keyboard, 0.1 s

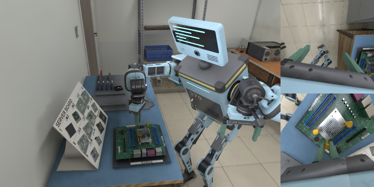R -17 632 855, 0 100 1, -40 1 -91, 17. L 387 526 601, 1 100 0, -99 1 17, 110. Base. Camera 751, 0 48 88, 100 1 0

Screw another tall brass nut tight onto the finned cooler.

R> f3 x16
